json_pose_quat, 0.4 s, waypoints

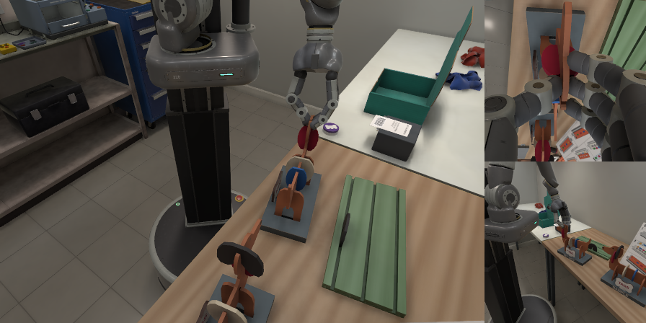R 272 296 1067, 33 -4 -94, 42 90 11, 0, tips 0 -13 174, 30 10 177, 0 9 178, -30 9 178. Base. Camera 866 41 1465, -74 10 -66, 13 99 1
{"arm": {"position": [0.272, 0.296, 1.067], "rotation": [0.168, 0.223, 0.960, 0.018], "gripper": 0.000, "thumb": [0.000, -0.013, 0.174], "index": [0.030, 0.010, 0.177], "middle": [0.000, 0.009, 0.178], "ring": [-0.030, 0.009, 0.178]}, "base": [0.000, 0.000, 0.000]}

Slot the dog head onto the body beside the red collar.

{"arm": {"position": [0.284, 0.290, 1.069], "rotation": [0.141, 0.226, 0.963, 0.027], "gripper": 0.004, "thumb": [0.000, -0.016, 0.174], "index": [0.030, 0.013, 0.178], "middle": [0.000, 0.013, 0.178], "ring": [-0.030, 0.013, 0.178]}}
